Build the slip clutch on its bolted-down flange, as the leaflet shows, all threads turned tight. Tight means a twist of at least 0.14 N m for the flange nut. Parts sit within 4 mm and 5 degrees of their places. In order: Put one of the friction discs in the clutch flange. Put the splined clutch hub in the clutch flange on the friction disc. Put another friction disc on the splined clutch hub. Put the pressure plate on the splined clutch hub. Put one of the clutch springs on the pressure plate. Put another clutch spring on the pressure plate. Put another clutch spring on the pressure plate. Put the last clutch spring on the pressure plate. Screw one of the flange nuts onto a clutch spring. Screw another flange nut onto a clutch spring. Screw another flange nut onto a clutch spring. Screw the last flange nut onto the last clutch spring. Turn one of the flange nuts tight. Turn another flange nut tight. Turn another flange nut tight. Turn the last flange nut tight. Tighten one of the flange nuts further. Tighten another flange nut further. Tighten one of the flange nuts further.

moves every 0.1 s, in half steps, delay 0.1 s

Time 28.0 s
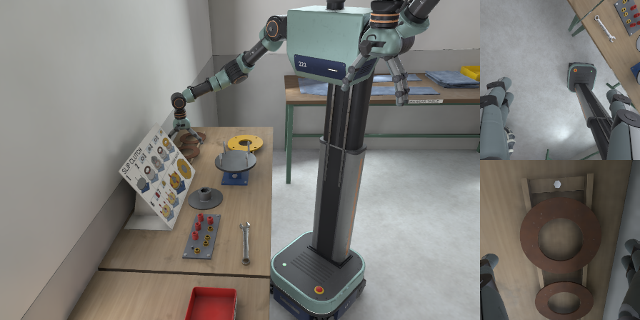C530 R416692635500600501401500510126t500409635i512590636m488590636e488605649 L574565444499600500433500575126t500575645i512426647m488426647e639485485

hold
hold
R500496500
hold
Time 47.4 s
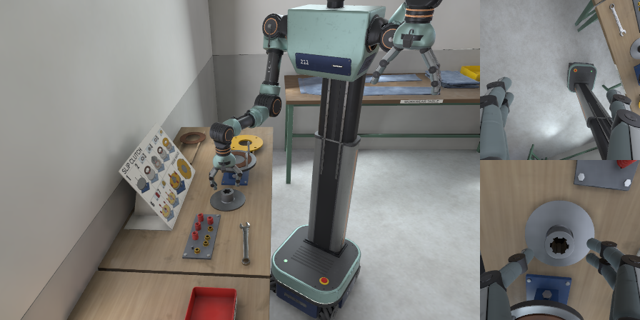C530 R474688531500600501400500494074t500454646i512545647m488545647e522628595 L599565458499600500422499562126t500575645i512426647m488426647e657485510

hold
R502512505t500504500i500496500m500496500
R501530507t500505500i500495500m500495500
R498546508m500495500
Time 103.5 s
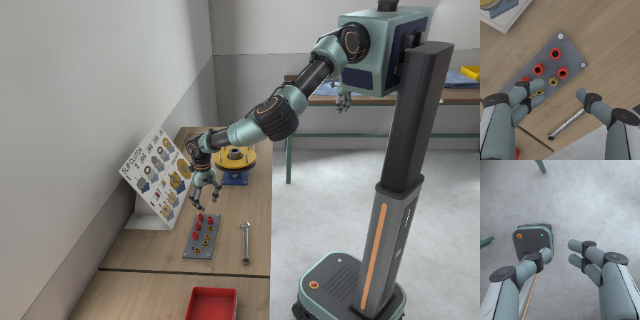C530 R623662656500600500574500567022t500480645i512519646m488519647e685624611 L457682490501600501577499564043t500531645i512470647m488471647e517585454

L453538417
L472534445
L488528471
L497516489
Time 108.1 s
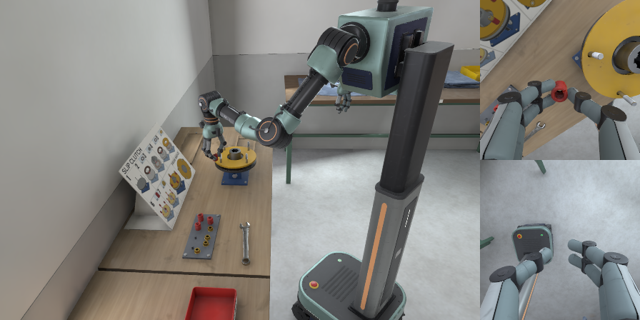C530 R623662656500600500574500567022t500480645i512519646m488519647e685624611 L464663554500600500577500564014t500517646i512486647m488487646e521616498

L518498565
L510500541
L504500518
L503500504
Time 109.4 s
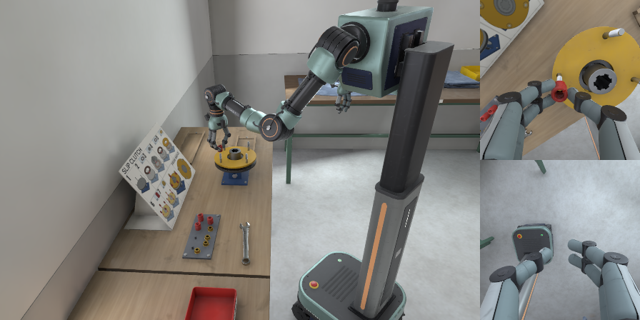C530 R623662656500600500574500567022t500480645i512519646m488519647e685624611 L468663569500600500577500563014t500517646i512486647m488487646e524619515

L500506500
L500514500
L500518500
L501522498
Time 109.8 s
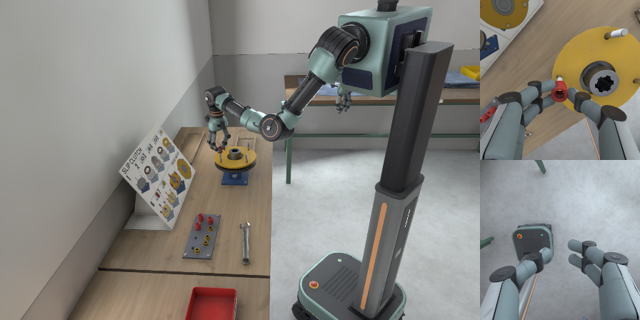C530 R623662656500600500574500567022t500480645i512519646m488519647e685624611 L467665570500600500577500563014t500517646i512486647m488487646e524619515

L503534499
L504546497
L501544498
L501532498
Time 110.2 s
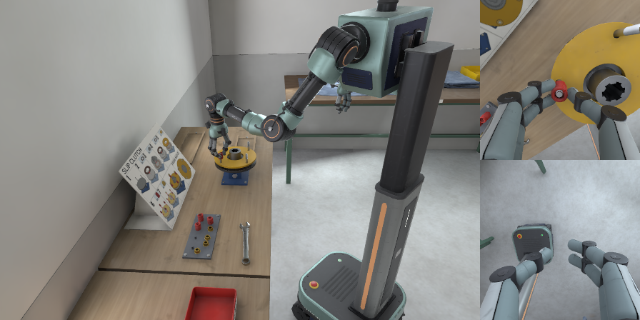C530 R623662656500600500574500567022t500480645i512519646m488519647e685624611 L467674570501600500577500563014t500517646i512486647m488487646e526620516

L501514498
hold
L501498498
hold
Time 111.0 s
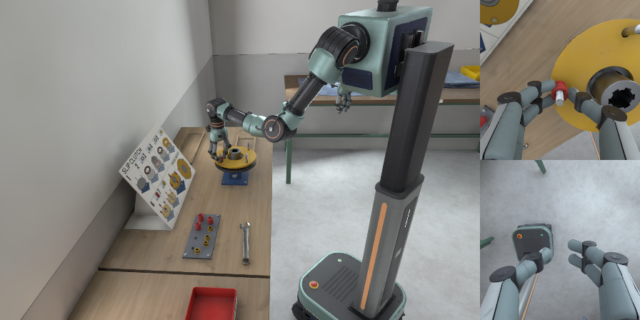C530 R623662656500600500574500567022t500480645i512519646m488519647e685624611 L467677570500600500577500563015t500518646i512485647m488487646e527621516

L501498498t500503500i500496500m500497500
Lt500504500i500496500m500496500
L501496498t500511499i500488499m500487500
L501480498i500488499m500486500
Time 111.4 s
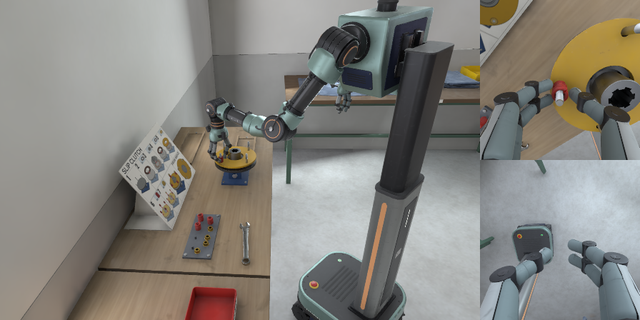C530 R623662656500600500574500567022t500480645i512519646m488519647e685624611 L467677570500600500578500563023t500522646i512481647m488483646e527621516

L500462496500502500500t500507500m500489500
L496446478500506500500i500495500
L491444452500512500500
L483466415500522500500
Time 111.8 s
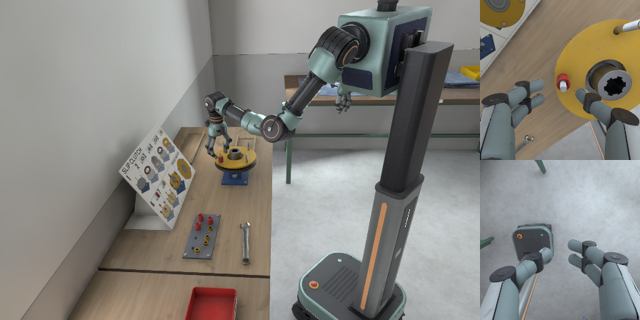C530 R623662656500600500574500567022t500480645i512519646m488519647e685624611 L467668567500600500580500560043t500531646i512471646m488471646e525620514

L475496386500530500500
L472516371500532500500
L472526371501534498500
L474534376501532498500
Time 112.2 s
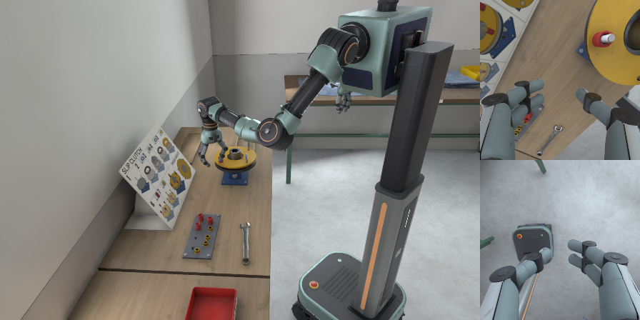C530 R623662656500600500574500567022t500480645i512519646m488519647e685624611 L461668543500600500591500542043t500531646i512470647m488470646e521615492

L474540381500532500500
L475542382500532500500
L476542380500532500500
L475542382502532501500
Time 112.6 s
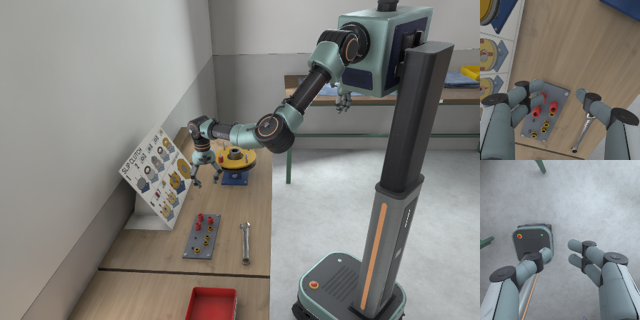C530 R623662656500600500574500567022t500480645i512519646m488519647e685624611 L455677518501600500598499519043t500531646i512470647m488470646e519605473

L474544379500532500500
L477540387500530500500
L480536402499526502500
L487532433499518502500
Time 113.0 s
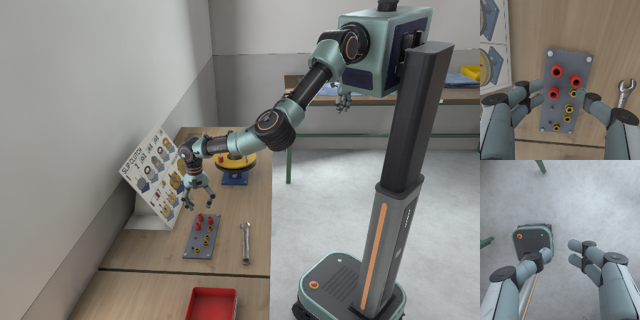C530 R623662656500600500574500567022t500480645i512519646m488519647e685624611 L450687493501600501600499497043t500531646i512470647m488470646e518598465

L495528466500510500500
L501516489
hold
hold
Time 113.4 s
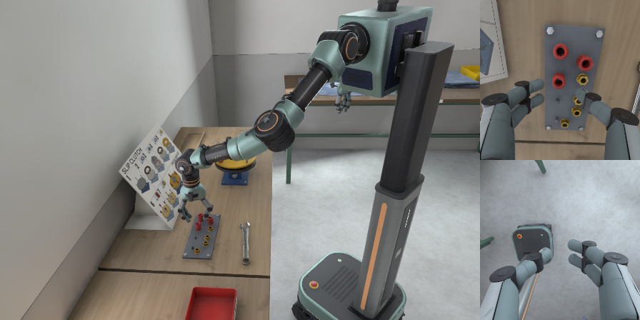C530 R623662656500600500574500567022t500480645i512519646m488519647e685624611 L448692486501600501600500490043t500531646i512470647m488470646e518600467

hold
hold
hold
L502496501
hold
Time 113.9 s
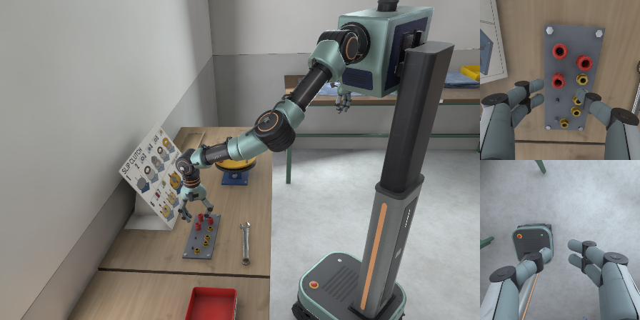C530 R623662656500600500574500567022t500480645i512519646m488519647e685624611 L449692486500600500600500490043t500531646i512470647m488470646e518600467

hold
hold
L500514500499500502500t500495500i500505500m500505500
L499532502
L501542503t500495500i500505500
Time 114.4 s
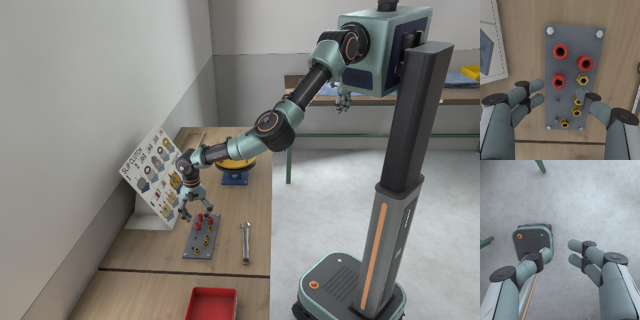C530 R623662656500600500574500567022t500480645i512519646m488519647e685624611 L448693486500600500600500491042t500530646i512471647m488471646e518600467

L502538501t500495500i500505500m500505500
L502522501t500495500i500505500m500505500
Lt500495500i500505500
Lt500495500i500505500m500505500
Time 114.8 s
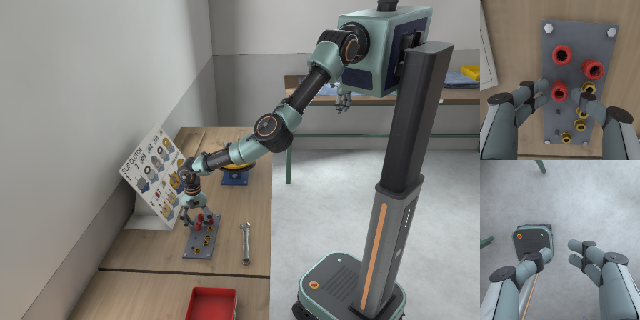C530 R623662656500600500574500567022t500480645i512519646m488519647e685624611 L448701487500600500600500491029t500523646i512477647m488477646e518605474

Lt500495500i500505500m500505500
Lt500495500i500505500
Lt500495500i500505500m500505500
Lt500499500i500501500m500505500
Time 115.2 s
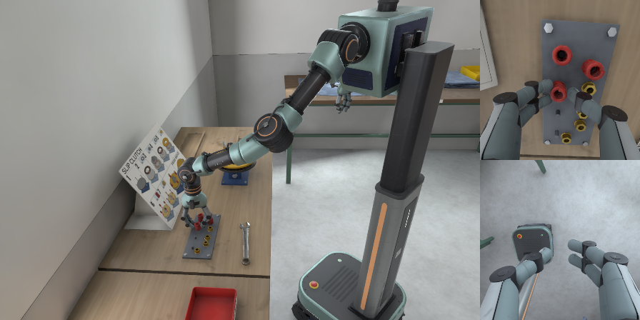C530 R623662656500600500574500567022t500480645i512519646m488519647e685624611 L448701487500600500600500490018t500518646i512483647m488482646e518605474

L503494499m500505500
L503482499t500495498i500504499m500502499
L504462502t500489496i500507498m500504498
L509438514t500488495i500508497m500505497
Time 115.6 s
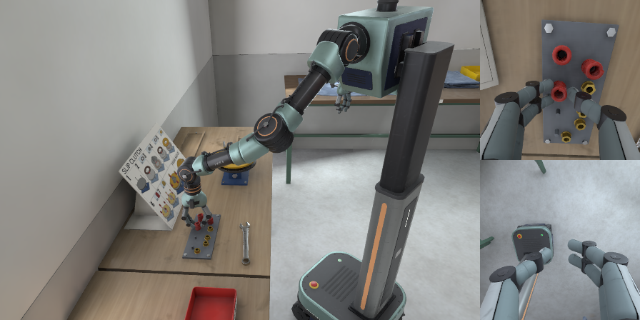C530 R623662656500600500574500567022t500480645i512519646m488519647e685624611 L448699487500600500600500490016t500518646i512483647m488485647e518604473

L516422531t500490496
L532430557t500490496i500509497m500507497
L542444580t500489496i500510496m500508497
L547454592t500488495i500511496m500509497
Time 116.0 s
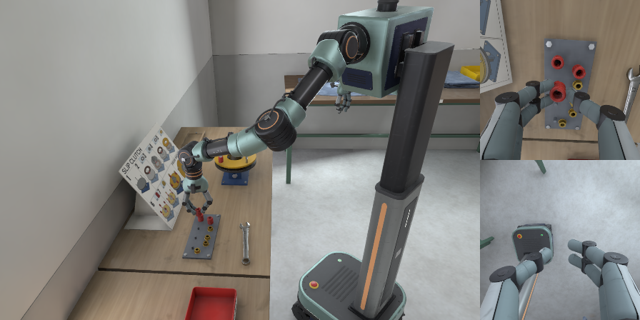C530 R623662656500600500574500567022t500480645i512519646m488519647e685624611 L451686493499600500600501490014t500515645i512484647m488484646e518597463

L546456594t500487495
L546456594i500511496m500509497
L546456594
L547458592
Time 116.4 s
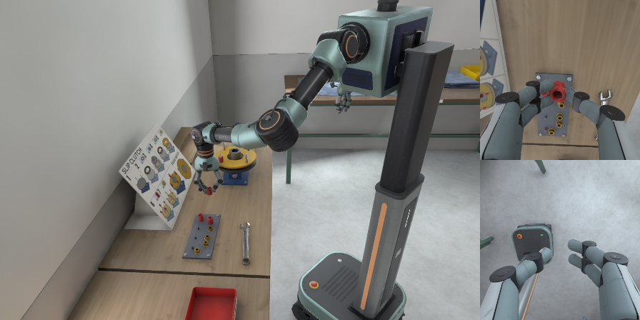C530 R623662656500600500574500567022t500480645i512519646m488519647e685624611 L461677513499600500600500490013t500515645i512484647m488485646e519598463

L546458591
L546460591
L546464594
L549470597
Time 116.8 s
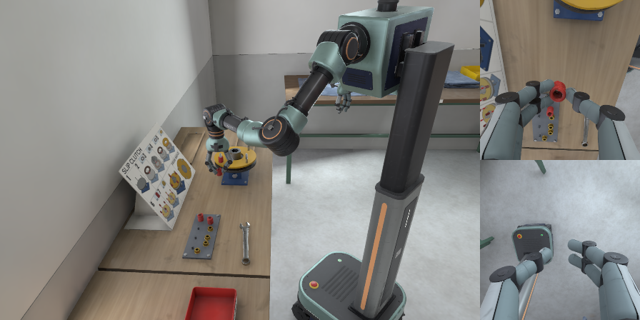C530 R623662656500600500574500567022t500480645i512519646m488519647e685624611 L470668533500600500600500490013t500515645i512484647m488485646e522608472

L549478597
L550486600
L551490598
L552496601
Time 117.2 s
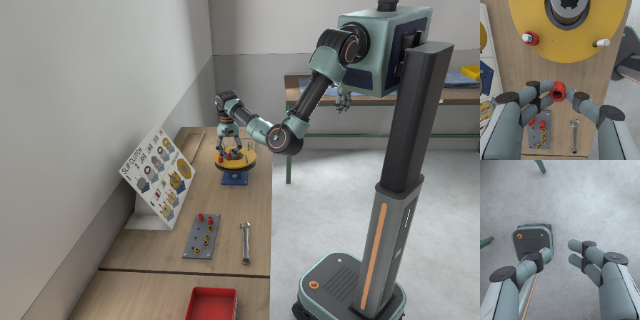C530 R623662656500600500574500567022t500480645i512519646m488519647e685624611 L480663554500600500600500490013t500515645i512484647m488485646e529621493

L549498597
L549498597
L549498597
L546498589
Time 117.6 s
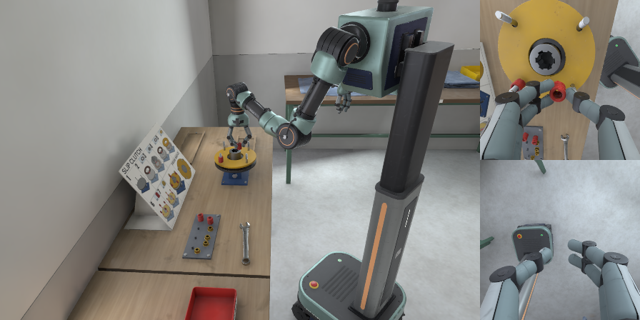C530 R623662656500600500574500567022t500480645i512519646m488519647e685624611 L490663576500600500600500490013t500515645i512484647m488485646e541627518

L541498582
L532500561
L519502537
L510500516
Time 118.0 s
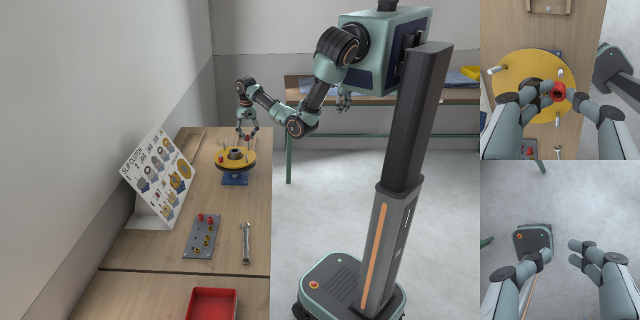C530 R623662656500600500574500567022t500480645i512519646m488519647e685624611 L499663593500600500600500490013t500515645i512484647m488485646e550625536

hold
hold
hold
hold
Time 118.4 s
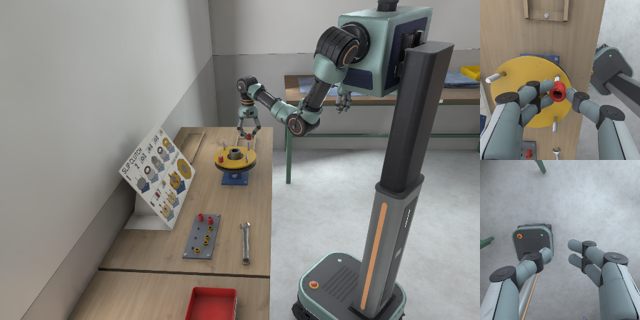C530 R623662656500600500574500567022t500480645i512519646m488519647e685624611 L500663596500600500600500490013t500515645i512484647m488485646e551625538

hold
L500500496
hold
hold
L499498497
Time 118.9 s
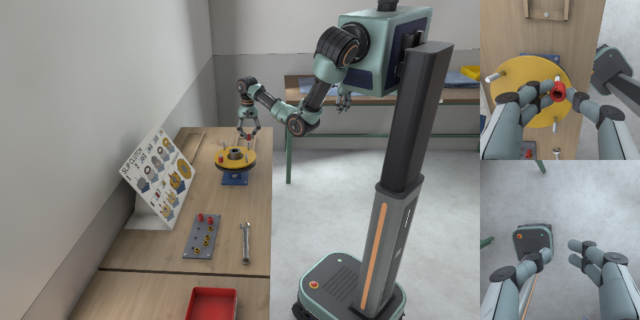C530 R623662656500600500574500567022t500480645i512519646m488519647e685624611 L500663595500600500600500490013t500515645i512484647m488485646e551625537

hold
hold
L500506500
L500514500
L498518499
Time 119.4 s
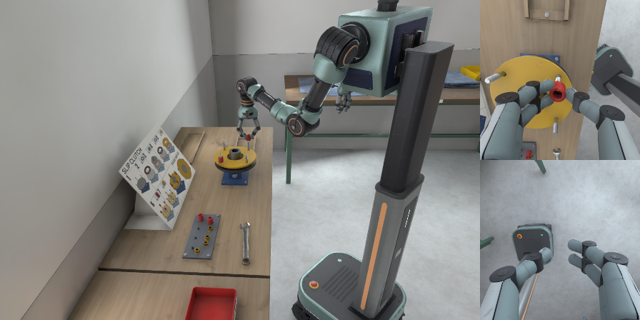C530 R623662656500600500574500567022t500480645i512519646m488519647e685624611 L500665596500600500600500490013t500515645i512484647m488485646e551625537

L499522497
L502534496
L502544496
L502542496
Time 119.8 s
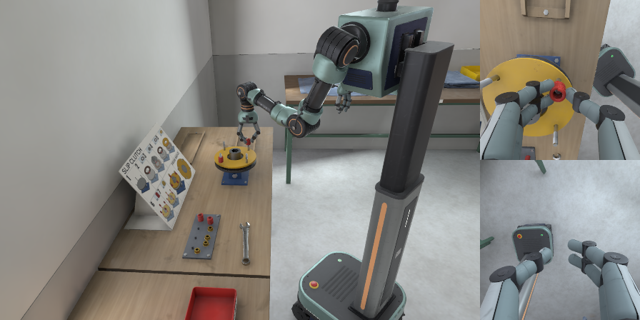C530 R623662656500600500574500567022t500480645i512519646m488519647e685624611 L499671596500600500600500490013t500515645i512484647m488485646e551625537

L499532497
L499516497
hold
hold
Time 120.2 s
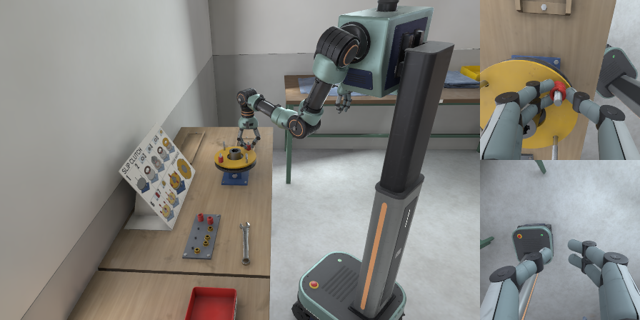C530 R623662656500600500574500567022t500480645i512519646m488519647e685624611 L499677596500600500600500490013t500515645i512484646m488485646e552626536

hold
L501500498500502500500t500491497i500509497m500507498
L501500498500504500500t500497499i500503499m500502499
Lt500501500i500499500m500499500
Lt500502500i500498500m500498500
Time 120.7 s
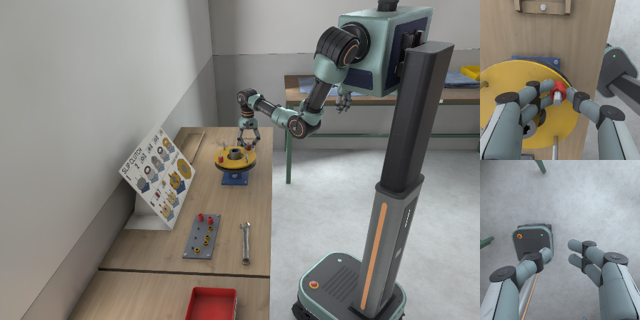C530 R623662656500600500574500567022t500480645i512519646m488519647e685624611 L499677596500600500599500489014t500516646i512484646m488485646e552626536

Lt500503500i500497500m500497500
L501496498t500504500i500496500m500496500
L501480498t500512500i500488500m500487500
L498462495t500512500m500489500
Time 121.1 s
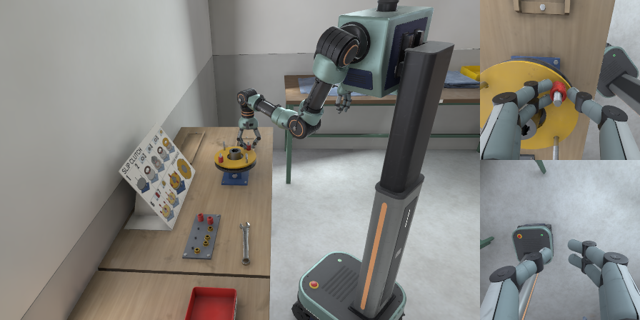C530 R623662656500600500574500567022t500480645i512519646m488519647e685624611 L499677596500600500599500489020t500519646i512481647m488482646e552626536

L490448479500496500500
L481444459500494500500
L464464425500488500500
L448486399500484500500
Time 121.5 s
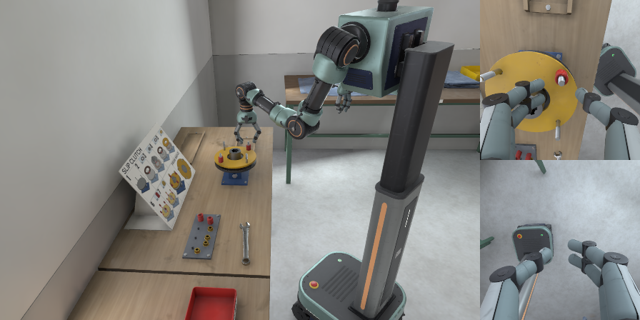C530 R623662656500600500574500567022t500480645i512519646m488519647e685624611 L497667592499600500600501491042t500530646i512471647m488471646e550626533

L440500384500482500500
L440502384500482500500
L441500382500482500500
L442500385500482500500
